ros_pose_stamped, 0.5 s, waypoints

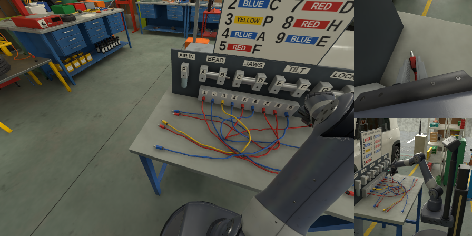R 620 -334 40, 34 -52 -78, -82 -57 1, 16. Base. Camera 18 176 531, 66 20 -73, 29 -96 0
pose: {position: {x: 0.6205, y: -0.3336, z: 0.0400}, orientation: {x: 0.836, y: -0.439, z: 0.288, w: 0.158}}
gripper: {position: 0.0159}
base: {forward: 0.0000, left: 0.0000, turn_left: 0.000}

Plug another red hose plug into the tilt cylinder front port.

pose: {position: {x: 0.5344, y: -0.2989, z: 0.1778}, orientation: {x: 0.919, y: -0.252, z: 0.293, w: 0.083}}
gripper: {position: 0.0000}
